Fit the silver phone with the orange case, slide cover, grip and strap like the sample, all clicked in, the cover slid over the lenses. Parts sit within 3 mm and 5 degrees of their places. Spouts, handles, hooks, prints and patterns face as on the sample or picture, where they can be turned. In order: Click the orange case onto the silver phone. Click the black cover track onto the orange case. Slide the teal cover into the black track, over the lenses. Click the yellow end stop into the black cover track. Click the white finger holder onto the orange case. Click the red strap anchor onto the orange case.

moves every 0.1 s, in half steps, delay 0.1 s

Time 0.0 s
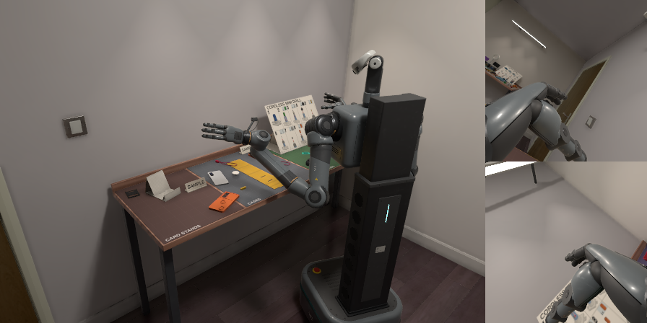C525 R609621701406491534535469588096t517487622i529606624m506607625r482607621e697691617 L461621590408501539536542583096t517513622i529394624m506393625r482393621e569683547

hold
B499500498
B496500494
B492500488
B488500481
B484500475
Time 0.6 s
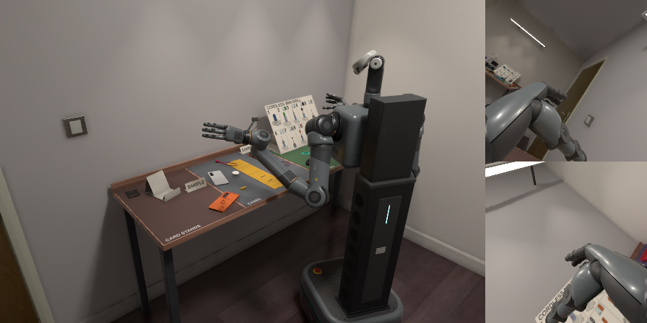C525 R615621698408492537538469587096t517487622i529606624m506607625r482607621e698691612 L462621593410501543539542582096t517513622i529394624m506393625r482393621e569683546

R502498498 L502500500 B480501469
B477501464
R502500498 L500498500 B473501460
B470501456
B467502449
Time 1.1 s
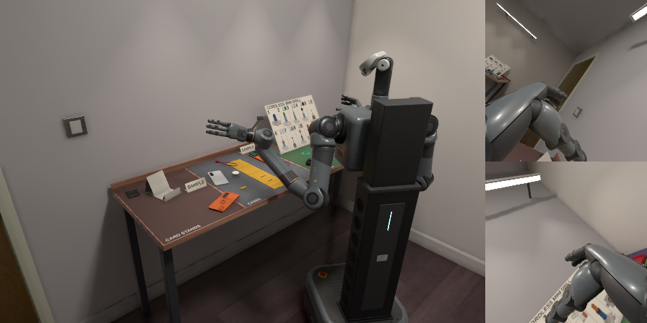C525 R633621687413491549549469581096t517487622i529606624m506607625r482607621e705691589 L467620604416501554550542576096t517513622i529394623m506393625r482393621e567683542

L500500500 B463502444
B460502441
R500498498 B457502438
B455503432
L500500500 B453503428
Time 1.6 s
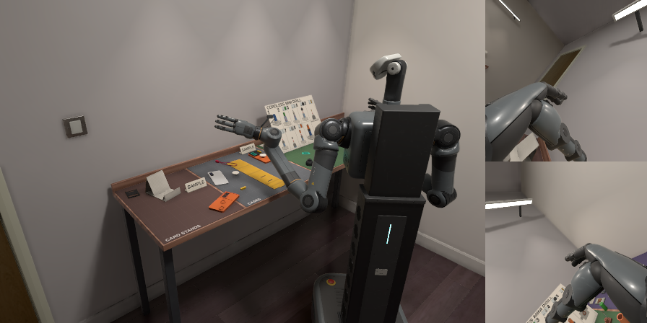C525 R664621658429491570569469565096t517487622i529606623m506607625r482607621e708690549 L482620621433501575568542560096t517513622i529394623m506393625r482393621e563683537

B451504427
R500500500 B449504424
B448504422
B446504420
B445505419
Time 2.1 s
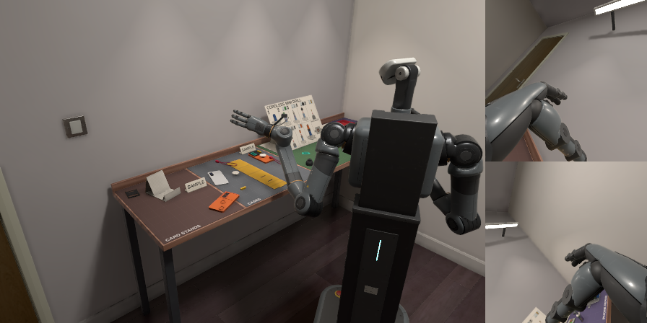C525 R688621616453491588585469542096t517487622i529606623m506607625r482607621e698690500 L504620635458501591583542537096t517513622i529394623m506393625r482393621e556683531

B444505416
B444505417
B444505418
B443505417
B444505418
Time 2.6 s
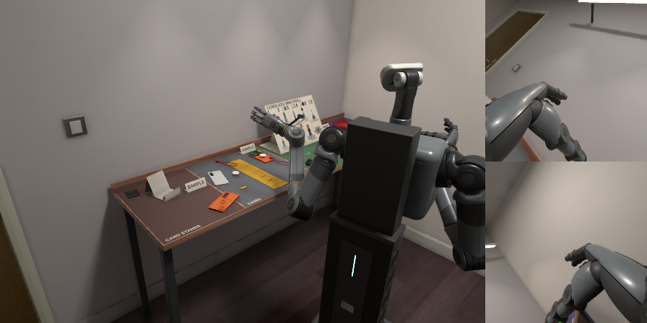C525 R699621565484491598594469513096t517487622i529606623m506607625r482607621e671690452 L531620643490501599590542509096t517513622i529394623m506393625r482393621e546683527

B445505419
B446505420
B447505422
B449504425
B451504428
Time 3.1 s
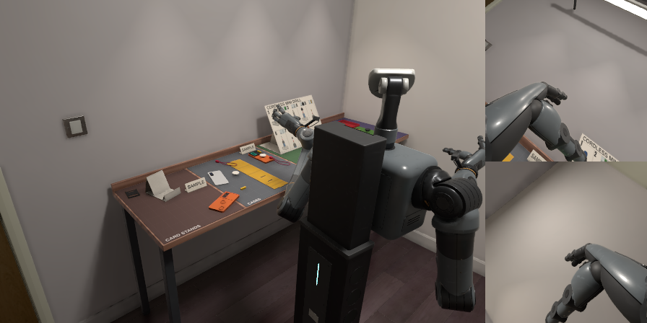C525 R695621520512491599594469486096t517487622i529606623m506607625r482607621e632690417 L555620641518501598589542483096t517513622i529394623m506393625r482393621e537683527

B453504430
B455504433
B457504438
B459503443
B462503448
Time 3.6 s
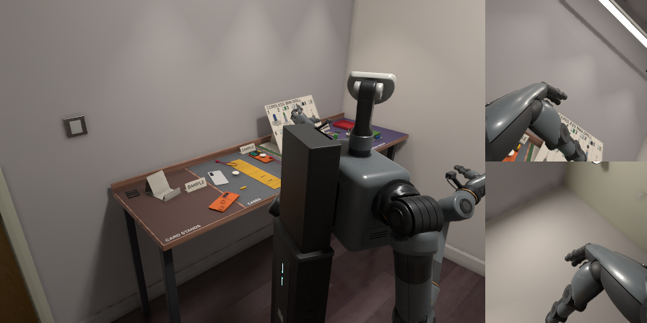C525 R680621481537491592587469462096t517487622i529606623m506607625r482607621e593690397 L577620635543501590582542461096t517513622i529394623m506393625r482393621e529683528

B466502452
L500502502 B469502457
R504502503 B472502463
L500500500 B476502469
L500500500 B480501475
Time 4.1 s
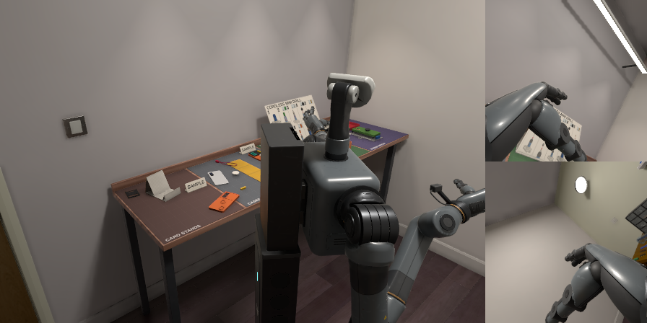C525 R665621458553491584579469447096t517487622i529606623m506607625r482607621e564691391 L590620627558501581574542447096t517513622i529394623m506393625r482393621e524683531

B484501481
R502500502 B487501484
L500500502 B491501487
B495501493
L500500500
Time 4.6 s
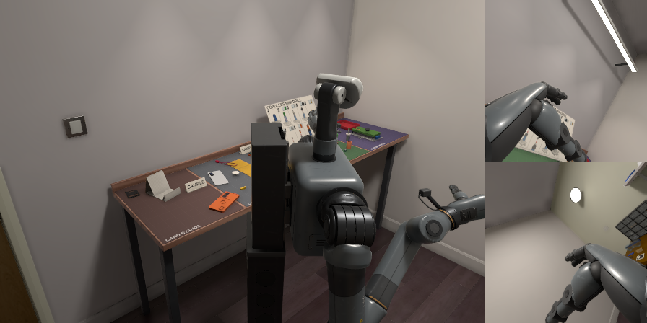C525 R658621451558491581576469443096t517487622i529606623m506607625r482607621e553691390 L592620624563501578571542443096t517513622i529394623m506393625r482393621e521683531

B500501502
B501501507
R500500500 B502501513
B503501518
B503501523
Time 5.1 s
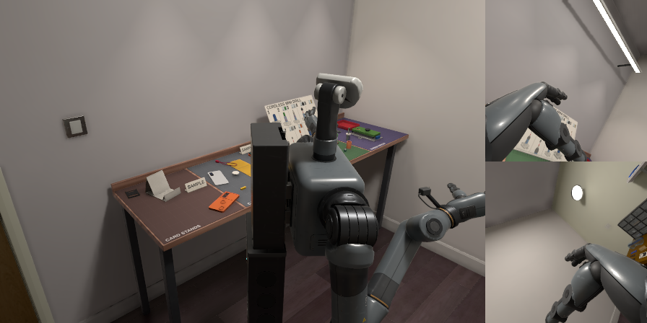C525 R659621456554491583578469446096t517487622i529606623m506607625r482607621e557691391 L586620627559501580573542446096t517513622i529394623m506393625r482393621e519683531

R502500502 L500500500 B504501528
B505501534
L498500502 B505501539
B505501543
B506501548
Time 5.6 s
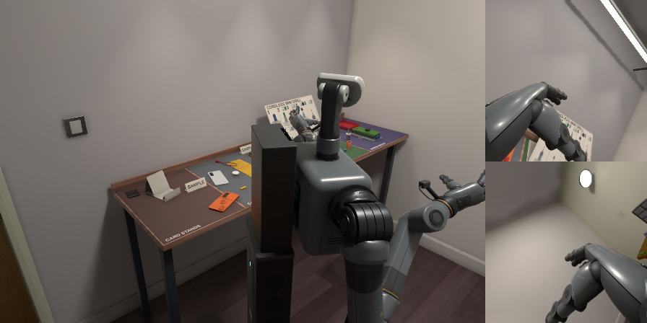C525 R662621476541491591586469459096t517487622i529606623m506607625r482607621e570691395 L562620633546501589580542458096t517513622i529394623m506393625r482393621e512683528

B507501553
L500500500 B507501556
B507501559
B508501564
R498500502 L498500500 B508501568
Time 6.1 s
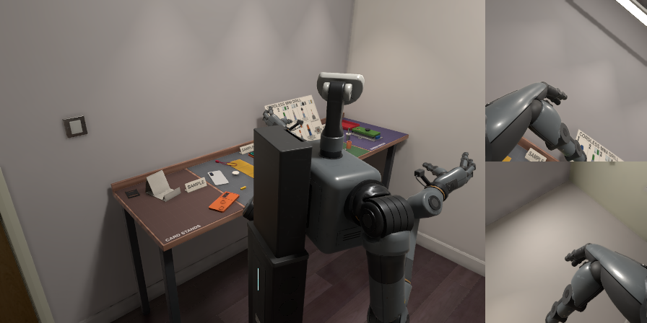C525 R660621502521491597592469477096t517487622i529606623m506607625r482607621e588691404 L531620635527501596587542475096t517513622i529394623m506393625r482393621e503683521

B509502570
B509502573
B509502575
B509502577
B509502580
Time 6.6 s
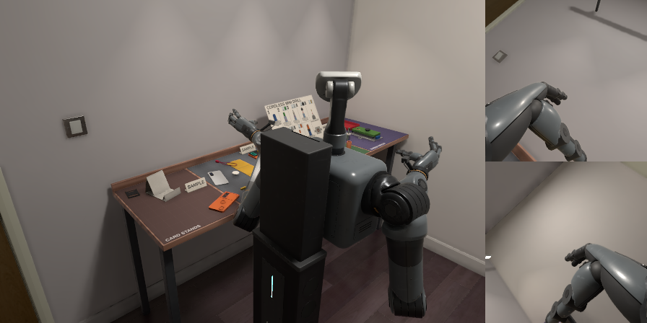C525 R649621536493491599595469504096t517487622i529606623m506607625r482607621e608691422 L488620627498501600591542501096t517513622i529394623m506393625r482393621e493683510

B510502582
B510502584
L498500500 B510502584
B510503585
B510503586
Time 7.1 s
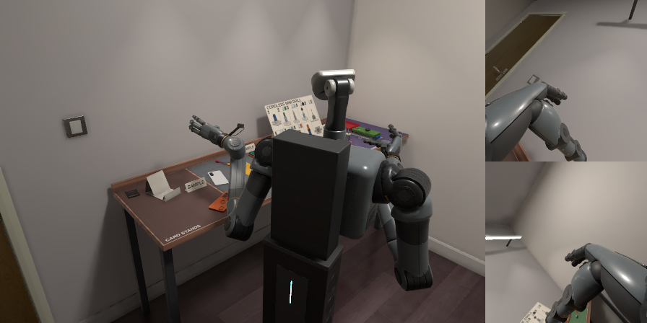C525 R623621572458491590587469538096t517487622i529606623m506607625r482607621e623691448 L439620600463501593585542533096t517513622i529394623m506393625r482393621e486683494

B510503583
B510503582
B510503583
B510503582
L500500500 B510503581
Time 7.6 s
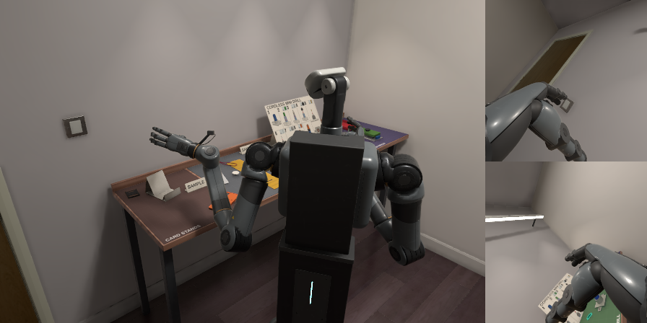C525 R593621593434491575573469561096t517487622i529606623m506607625r482607621e629691477 L410620567439501579572542555096t517513622i529394623m506393625r482393621e485683477

B510503579
B510503576
B509503573
B509503570
B509503568
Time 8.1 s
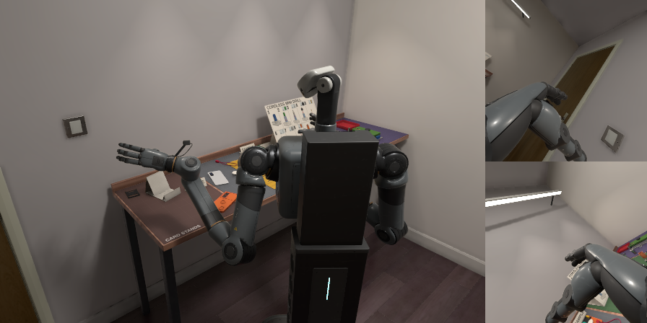C525 R555621605414491550550469581096t517487622i529606623m506607625r482607621e626691504 L389620523417501555551542575096t517513622i529394623m506393625r482393621e488683463

L500500500 B508503565
B507503560
B506503556
L502500500 B506503552
R502500500 B505503548
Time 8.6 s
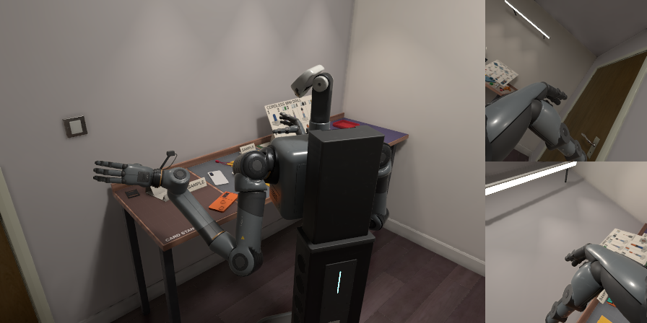C525 R527621607405491530531469590096t517487622i529606623m506607625r482607621e619691525 L384621490407501536533542585096t517513622i529394623m506393625r482393621e494683452

L500500502 B504503544
B503503540
B502503536
B502503532
B501503527
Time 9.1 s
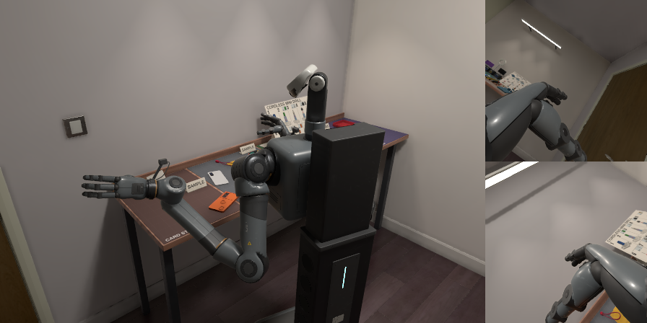C525 R511621604402491517519469593096t517487622i529606623m506607625r482607621e612691536 L384621469403501523521542588096t517513622i529394623m506393625r482393621e498683447

B501503522
R502500500 B500503516
L502500502 B500503511
hold
L500498502
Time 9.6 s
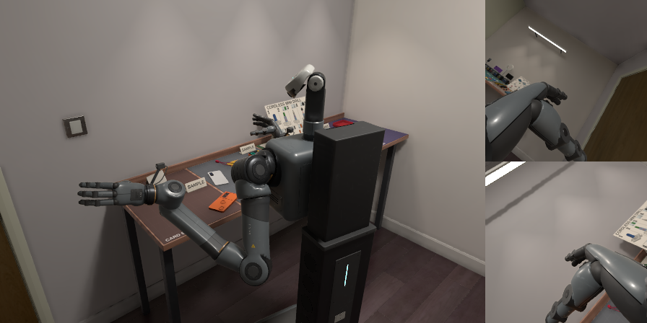C525 R506621603401491513515469594096t517487622i529606623m506607625r482607621e609691539 L385621464402501519518542589096t517513622i529394623m506393625r482393621e500683445

hold
hold
hold
hold
hold
B500500500
